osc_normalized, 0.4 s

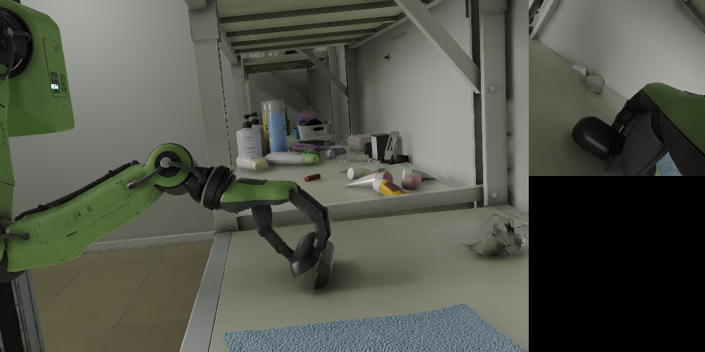R 561 -285 44, 44 -10 -89, 88 -16 45, 34, tips 13 22 124, 20 70 125, 3 71 125, -13 70 122. Camera 513 -958 261, 0 99 -16, 100 -1 -10

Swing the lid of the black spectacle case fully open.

[0.081, -0.007, 0.070, 0.046, 0.219, -0.134, 0.61, 0.010, -0.006, -0.001, 0.000, 0.000, 0.000, 0.000, 0.000, 0.000, 0.000, 0.000, 0.000]
